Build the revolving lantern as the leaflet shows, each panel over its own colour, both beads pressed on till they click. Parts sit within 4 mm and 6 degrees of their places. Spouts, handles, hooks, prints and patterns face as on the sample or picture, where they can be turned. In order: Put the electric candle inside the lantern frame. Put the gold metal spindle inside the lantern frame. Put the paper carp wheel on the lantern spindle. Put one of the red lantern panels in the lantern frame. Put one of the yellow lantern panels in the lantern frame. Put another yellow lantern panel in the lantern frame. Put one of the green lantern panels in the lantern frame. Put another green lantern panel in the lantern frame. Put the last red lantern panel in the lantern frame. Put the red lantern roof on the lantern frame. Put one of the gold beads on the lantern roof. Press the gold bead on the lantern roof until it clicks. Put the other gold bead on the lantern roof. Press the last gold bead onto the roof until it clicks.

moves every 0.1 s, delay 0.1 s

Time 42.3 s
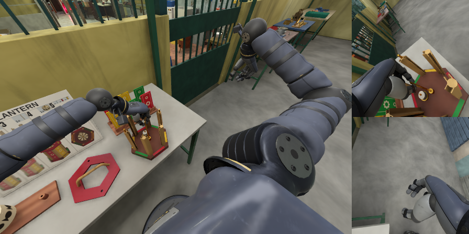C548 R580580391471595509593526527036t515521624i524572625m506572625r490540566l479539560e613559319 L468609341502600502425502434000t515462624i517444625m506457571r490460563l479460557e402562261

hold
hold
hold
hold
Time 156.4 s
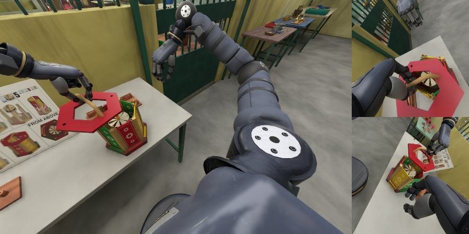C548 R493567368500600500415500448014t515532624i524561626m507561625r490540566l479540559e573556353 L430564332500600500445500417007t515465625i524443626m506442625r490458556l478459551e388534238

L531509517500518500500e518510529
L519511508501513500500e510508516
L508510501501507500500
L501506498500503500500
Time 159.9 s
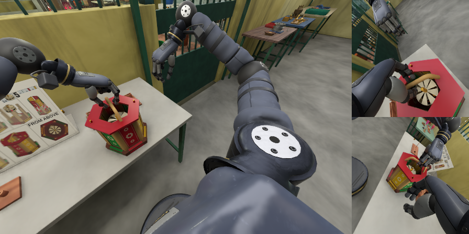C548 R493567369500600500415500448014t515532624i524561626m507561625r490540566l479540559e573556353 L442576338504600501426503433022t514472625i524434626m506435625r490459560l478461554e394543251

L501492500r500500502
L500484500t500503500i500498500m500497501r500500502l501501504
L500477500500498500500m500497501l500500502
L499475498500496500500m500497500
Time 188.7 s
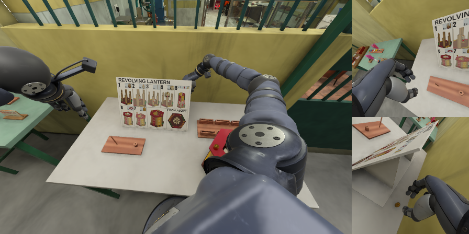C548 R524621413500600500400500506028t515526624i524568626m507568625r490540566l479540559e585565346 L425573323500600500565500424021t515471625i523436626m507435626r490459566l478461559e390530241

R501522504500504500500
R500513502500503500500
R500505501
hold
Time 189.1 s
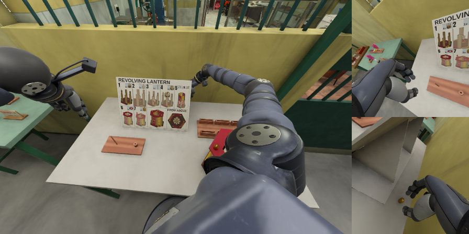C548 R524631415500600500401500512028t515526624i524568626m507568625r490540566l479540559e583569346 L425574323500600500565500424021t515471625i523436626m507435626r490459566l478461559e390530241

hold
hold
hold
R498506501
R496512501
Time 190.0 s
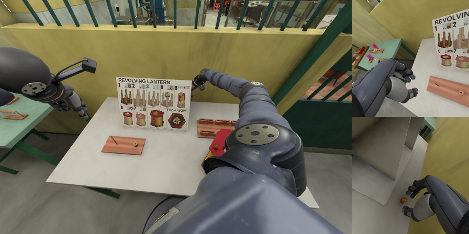C548 R522639416500600500401500513028t515526624i524568626m507568625r490540566l479540559e580573347 L425574323500600500565500424021t515471625i523436626m507435626r490459566l478461559e390530241

R496512501
R496511501
R497511501
R497511501
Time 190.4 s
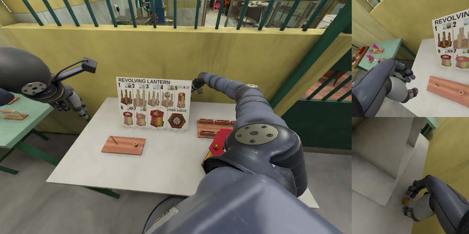C548 R520644417500600500401500513028t515526624i524568626m507568625r490540566l479540559e577575348 L425574323500600500565500424021t515471625i523436626m507435626r490459566l478461559e390530241

R497510501
R497507501
R498504500
hold
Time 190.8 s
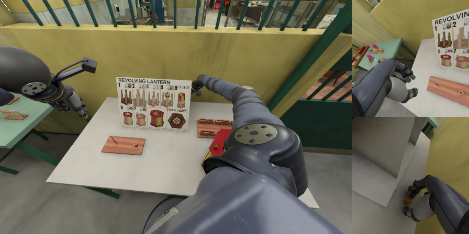C548 R519648417500600500401500513028t515526624i524568626m507568625r490540566l479540559e574578348 L425574323500600500565500424021t515471625i523436626m507435626r490459566l478461559e390530241

hold
Rt500504500i500495500m500496500
Rt500505500i500494500m500495500
Rt500505500i500494500m500495500
Rt500504500i500494500m500495500
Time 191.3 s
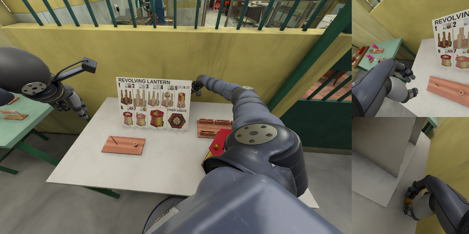C548 R519648417500600500401500513020t515529624i524564626m507564625r490540566l479540559e574578348 L425574323500600500565500424021t515471625i523436626m507435626r490459566l478461559e390530241

Rt500504500i500494500m500495500
Rt500504500i500494500m500495500
Rt500499500i500493499m500495500
Rt501503499i500497499m500499499
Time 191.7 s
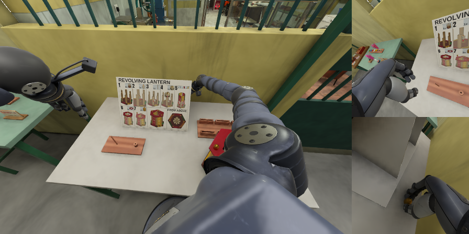C548 R519648417500600500401500513012t515532625i524558626m507560626r490540566l479540559e574578348 L425574323500600500565500424021t515471625i523436626m507435625r490459566l478461559e390530241

Rt501509497i499497498m500498498r500500498l500500499
Rt502514496i499498498m499498498r500500497l500500497
Rt501512497i499496499
Ri499495498m499495498r500500497
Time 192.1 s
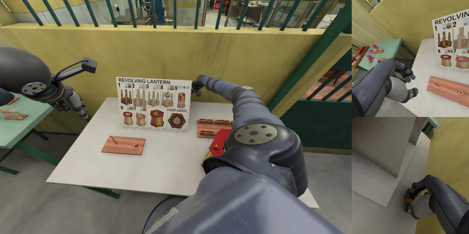C548 R519648417500600500401500513010t515534624i524558625m506560625r490540564l479540557e574578348 L425574323500600500565500424021t515471625i523436626m507435626r490459566l478461559e390530241

Rt501508498i499494498m500495498r500500497l501501498
Rl501501498
Rr500500497l500501498
hold
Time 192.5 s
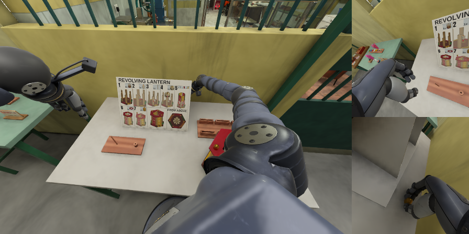C548 R519648417500600500401500513010t514534624i524557625m506559625r490540561l479540555e574578348 L425574323500600500565500424021t515471625i523436626m507435626r490459566l478461559e390530241

R501496500r500501497l500500498
R502490499
R505483499r500501498l500501498
R506479498
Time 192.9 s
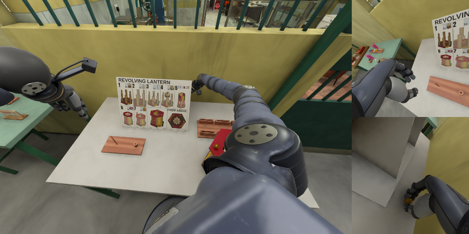C548 R520646417500600500401500512010t514534624i524557625m506559625r491541558l479541553e575577348 L425574323500600500565500424021t515471625i523436626m507435626r490459566l478461559e390530241

R507477498r499501498l500501498
R507476497
R507473497499499500500
R507469496500498500500e512482498
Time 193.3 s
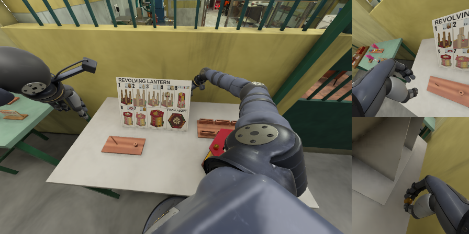C548 R523636416500600501401500512010t514534624i524557625m506559625r490542556l478542551e580573347 L425574323500600500565500424021t515471625i523436626m507435626r490459566l478461559e390530241

R503462493500496500500e511482498
R500455491500493500500e508484499
R497451490499492500500
R497450490499492500500
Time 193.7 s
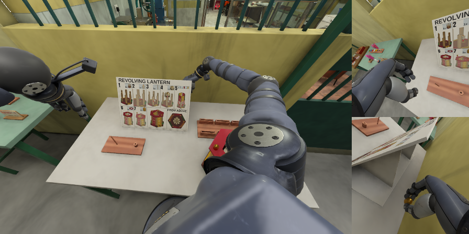C548 R524618413500600501400500505010t514534624i524557625m506559625r490542556l478542551e585565346 L425574323500600500565500424021t515471625i523436626m507435626r490459566l478461559e390530241

R497450489500491500500
R498450490500491500500
R498449490499491500500
R497450490499491500500
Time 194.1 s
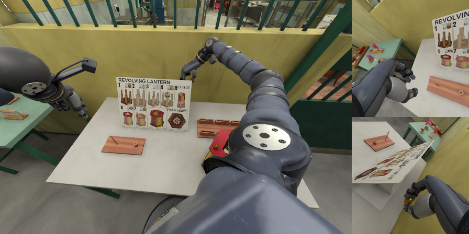C548 R522597408500600501400500492010t514534624i524557625m506559625r490542556l478542551e585560347 L425573323500600500565500424021t515471625i523436626m507435626r490459566l478461559e390530241

R497451490500492500500
R497453490500492500500
R498459491499493500500t503509497i498494498r500501500
R498467493499494500500
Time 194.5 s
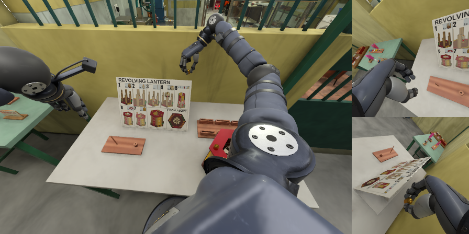C548 R522576404500600500402500480010t514534624i524557625m506559625r490542556l478542551e581557349 L425573323500600500565500424021t515471625i523436626m507435626r490459566l478461559e390530241

R498478495500496500500e493491504
R499487497e497493502
R500494499500499500500
hold
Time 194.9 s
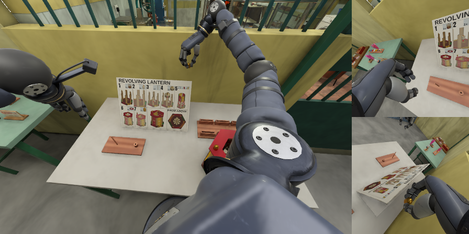C548 R521568402500600500403500475010t516533624i524558625m506559625r490543556l478542551e578554351 L425574323500600500565500424021t515471625i523436626m507435626r490459566l478461559e390530241

hold
Rt501509497 B499500499
B493500495
B481500486
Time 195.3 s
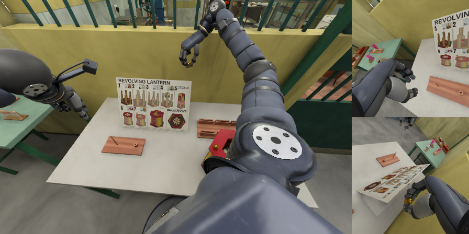C548 R521568402500600500403500474010t515533624i524558625m506559625r490543556l478542551e577554351 L425574323500600500565500424021t515471625i523436626m507435626r490459566l478461559e390530240

R504499498500500500500 B466500480
B454500479
R505496494 B446500472
L502498496 B441500466
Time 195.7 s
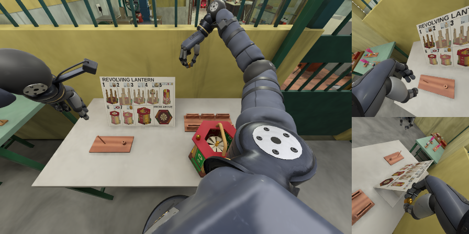C549 R521568402500600499403500474010t515533624i524557625m506559625r490543556l478542551e574554353 L425574323500600500565500424021t515471625i523436626m507435626r490459566l478461559e388530241

B439500462
B441500462
B446500463
B454500468
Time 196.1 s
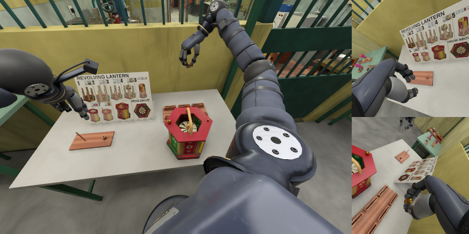C548 R521568402500600500403500474010t515533624i524557625m506559625r490543556l478542551e573554354 L425574324500600500565500424021t515471625i523436626m507435626r490459566l478461559e388530242

B465499475
Rt500509498 L496501501 B478499484
R494502503 L495502502
R495502503
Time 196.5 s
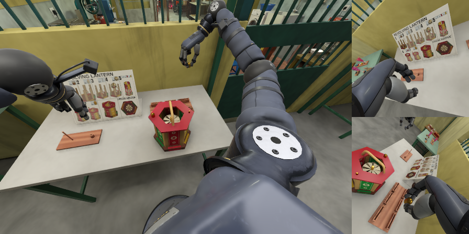C548 R521567403499600500403499474010t514533624i524557625m506559625r490543556l478542551e576554352 L425574324499600501565501424021t515471625i523436626m507435626r490459566l478461559e389530242

hold
hold
hold
hold
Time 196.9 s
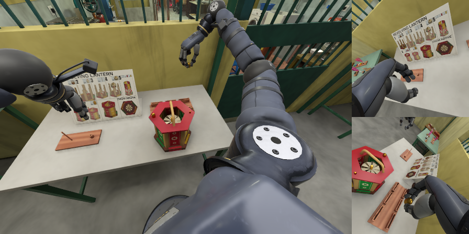C548 R521568402500600500403500474010t514533624i524557625m506559625r490543556l478542551e578554351 L425574323500600500565500424021t515471625i523436626m507435626r490459566l478461559e390530241

hold
hold
R499504494 B500500500
R500508485500499500500
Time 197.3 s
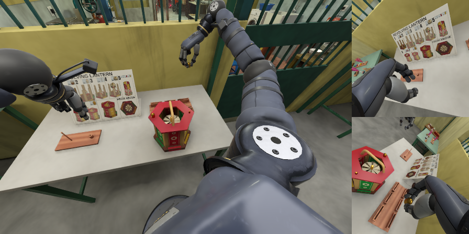C548 R521568402500600500403500474010t514533624i524557625m506559625r490543556l478542551e578554351 L425574323500600500565500424021t515471625i523436626m507435626r490459566l478461559e390530241

R502515472500497500500t503510497
R501521463500496501500
R500525458500496501500
R500526456500496500500
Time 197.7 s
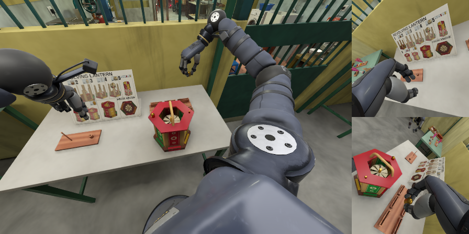C548 R521575390500600500405500470010t515533624i524557625m506559625r490543556l478542551e588556346 L425574323500600500565500424021t515471625i523436626m507435626r490459566l478461559e390530241

R500527454500496500500
R500527454500496501500
R500526455499496501500
R500525457499496501500
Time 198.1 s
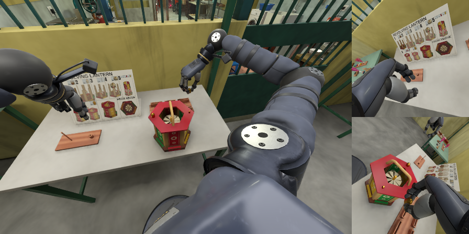C548 R521587370500600501406500465010t515533624i524557625m506559625r490543556l478542551e601552335 L425574323500600500565500424021t515471625i523436626m507435626r490459566l478461559e390530241

R499522463500497501500
R500518471500497500500
R500512480
R500507488
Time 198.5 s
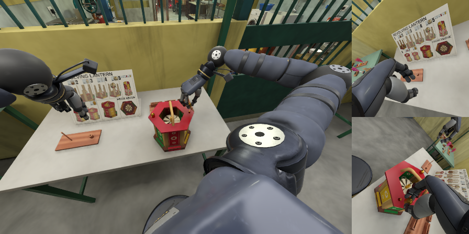C548 R521596356500600501408500460010t515533624i524557625m506559625r490543556l478542551e608547327 L425574324500600500565500424021t515471625i523436626m507435626r490459566l478461559e390530241

R500503494
hold
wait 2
R501501500
R501502500
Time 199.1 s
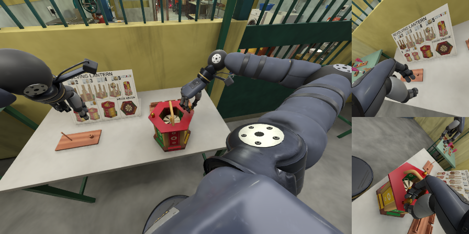C548 R521597353499600500408500460010t515533624i524557625m506559625r490543556l478542551e609546325 L425574323500600500565500424021t515471625i523436626m507435626r490459566l478461559e390530241

R501504499
R500506499
R500505500t501509497i499495498
R500503500
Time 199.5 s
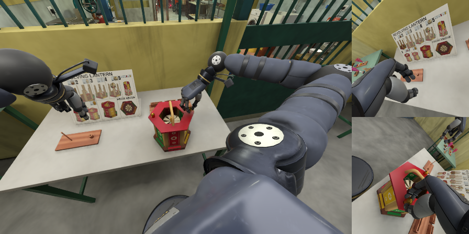C548 R521599353499600500408500460010t515533624i524557625m506559625r490543556l478542551e609546325 L425574323500600500565500424021t515471625i523436626m507435626r490459566l478461559e390530241

R500502500
hold
hold
hold
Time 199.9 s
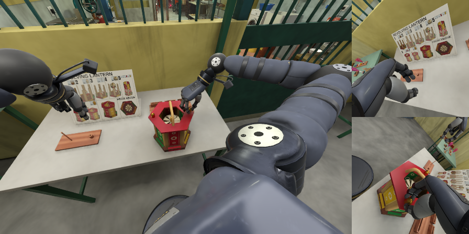C548 R521600353499600500408500460010t514533624i524557625m506559625r490543556l478542551e609546325 L425574323500600500565500424021t515471625i523436626m507435626r490459566l478461559e390530241

R500501500t501510497m500495498
hold
R500502500i499494498
R500502500t501508498i499496499m500496498
Rt500503500i500499500m500499500
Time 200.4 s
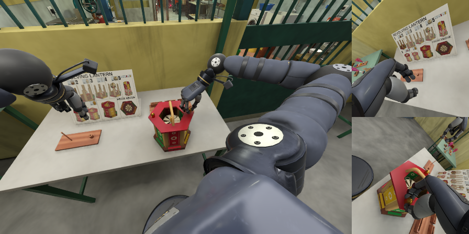C548 R521600353499600500408500460010t514533624i524557625m506559625r490543556l478542551e609546325 L425574323500600500565500424021t515471625i523436626m507435626r490459566l478461559e390530241

Rt500499500i500501500m500501500
Rt500498500i500502500m500502500
Rt500497500i500503500m500503500
hold
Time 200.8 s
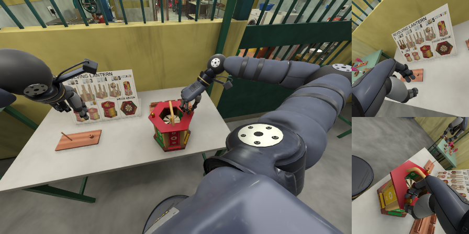C548 R521601353499600500408500460013t514532624i524559625m506561625r490543556l478542551e609546325 L425574323500600500565500424021t515471625i523436626m507435626r490459566l478461559e390530241

Rt500499500
Rt501500500i500503500m500501500r500500503l500498504
R500499500t501500500i500503500m500501500r500499504l500499503
R500493500m500501500r500498507l501498506
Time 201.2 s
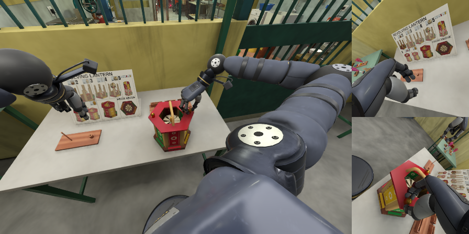C548 R521601353499600500408500460017t514530624i524561626m506563625r490543556l478541551e609546325 L425574323500600500565500424021t515471625i523436626m507435626r490459566l478461559e390530241

R500487500r500499504l500500503
R500486499t500499500r500501504l500500503
R500489499r500500502l500500502
R500494500r500500502
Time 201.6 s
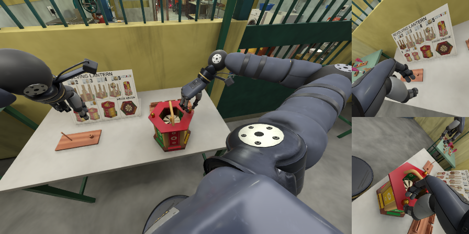C548 R521597353499600501408500460019t515530624i524564626m507564625r490541563l478540557e609546325 L425574323500600500565500424021t515471625i523436626m507435626r490459566l478461559e390530241

hold
Rr500499501l501500501
Rt500503500i500495500m500496500r500499502l501499502
Rt500504500i500494500m500495500
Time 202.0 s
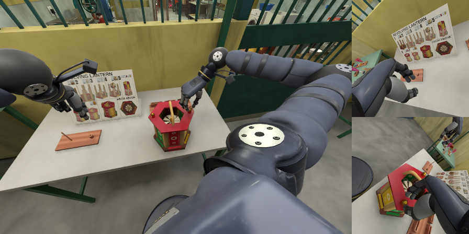C548 R521595353499600500408500460020t515529624i524564626m507564625r490541565l478540558e609546325 L425574323500600500565500424021t515471625i523436626m507435626r490459566l478461559e390530241

Ri500494500m500495500
Rt500504501i500494500m500495500
Ri500494500m500495500
Rt500504500i500494500m500495500
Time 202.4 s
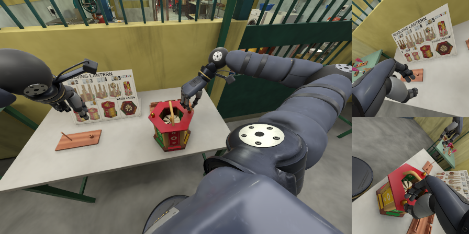C548 R521595353499600500408500460010t515533624i524557626m507558625r490540566l479539560e609546325 L425574323500600500565500424021t515471625i523436626m507435626r490459566l478461559e390530241

Rt500506500i499495500m500494500
R500499499t500506500
R500500499t500506500
R500502500t500504499i500498499m500498499l500500499
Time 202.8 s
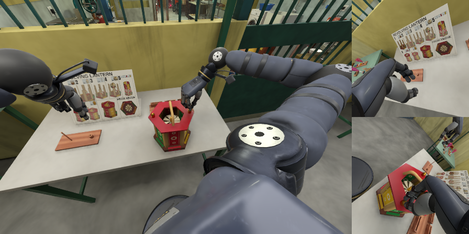C548 R521595353499600500408500460000t515539625i524551626m507552626r490540566l479539560e609546325 L425574323500600500565500424021t515471625i523436626m507435626r490459566l478461559e390530241

R500505500t501506498i500497499m499497499r500500499l500501499
R500507500t501504498r500500497l500500498
R500509500t501506498i499495499m500496499l500500498
R500510499t501507498i498494498r500500497l500500497
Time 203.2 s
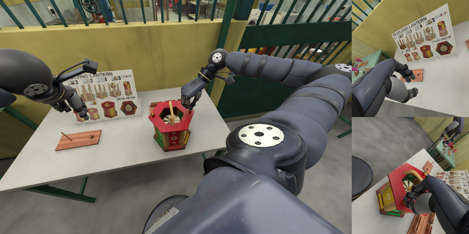C548 R521596353499600501408499460000t515541624i524550626m506550625r490540565l479539559e609546325 L425574323500600500565500424021t515471625i523436626m507435626r490459566l478461559e390530241

R501512499m500497499r500500497
R501515499l501501498
R501518499r500501498l501501498
R501520499
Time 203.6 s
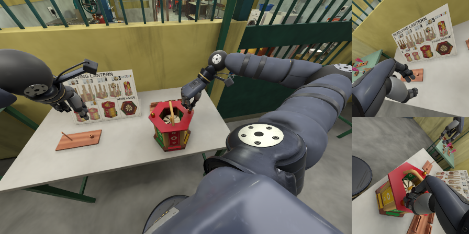C548 R521597354498600502408499461000t515540625i524549625m506548624r490540562l479539556e609546326 L425574324500600501565500424021t515471625i523436626m507435626r490459566l478461559e390530242

R501522500498499499500
hold
R501521500
R501518500
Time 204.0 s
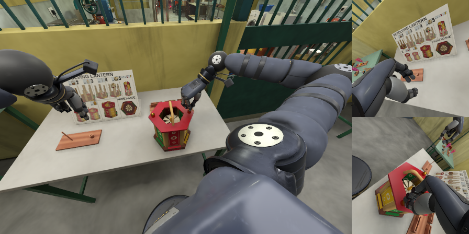C548 R521597355498600502408499460000t515540625i524548625m506547624r490541560l479540555e609546326 L425574324500600501565501424021t515471625i523436626m507435626r490459566l478461559e390530242

R501513500
R501507500
R501501499
R501498499
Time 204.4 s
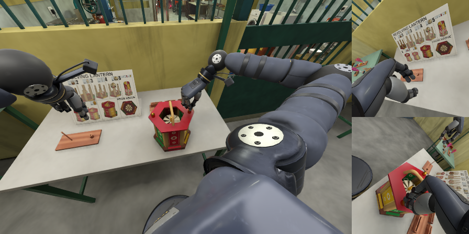C548 R521597354499600501408499460000t515540625i524549625m506548624r490541560l479540555e609546326 L425574324500600500565500424021t515471625i523436626m507435626r490459566l478461559e390530241

R501496499m500498499r500500499
Rt501503499i500500499m500502500r500500501l500500501
Rt500495499i501510501m500510500r500500502l500499502
Rt500489500i501515501m500515501r500500504l501498503
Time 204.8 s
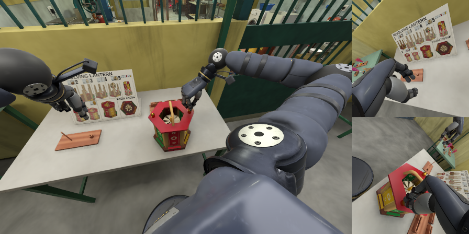C548 R521596353499600500408499460000t515541625i523548625m506549625r490541560l479540555e609545325 L425574323500600500565500424021t515471625i523436626m507435626r490459566l478461559e390530241

Rt500489500m500513501l500498503
Ri500509499m500508500l500500502
Rr500500502l500500501
Rl500501501
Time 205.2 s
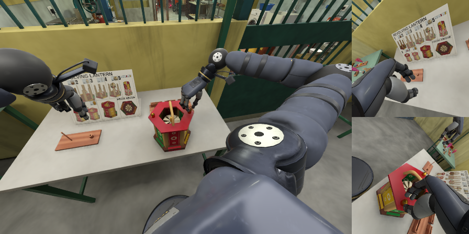C548 R521596353499600500408499460018t515530624i524562626m506564626r490541564l479538558e609545325 L425574323500600500565500424021t515471625i523436626m507435626r490459566l478461559e390530241

hold
R499505500
R500511500l500500501
R500513500
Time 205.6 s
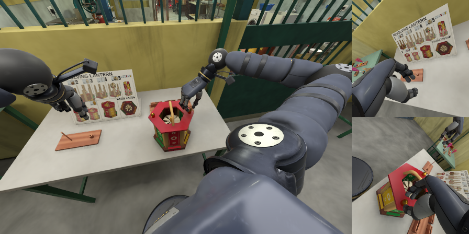C548 R521597353499600500408499460020t515529624i524564625m506565625r490541565l479539559e609546325 L425574323500600500565500424021t515471625i523436626m507435626r490459566l478461559e390530241

R500511500
R500507499
hold
hold
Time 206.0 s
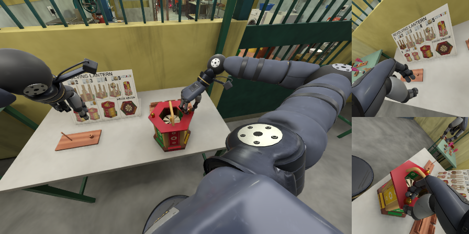C548 R521601353499600500408499460020t515529624i524564625m506565625r490541566l478539560e609546325 L425574323500600500565500424021t515471625i523436626m507435626r490459566l478461559e390530241

hold
Rt500505500i500496500m500496500
hold
Rt500505500m500496500
Rt500499500i500496500m500495500
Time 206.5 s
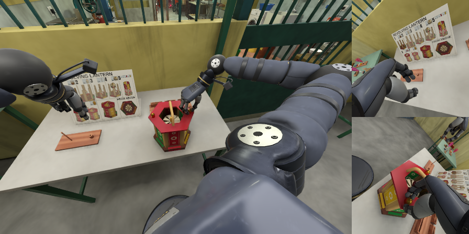C548 R521601353499600500408499460015t515532625i524561625m506562625r490541566l478539560e609546325 L425574323500600500565500424021t515471625i523436626m507435626r490459566l478461559e390530241

Ri500496500
Rt500499500i500496500m500501500
Rt500504499i499501500m500500499l500500499
Rr500500499
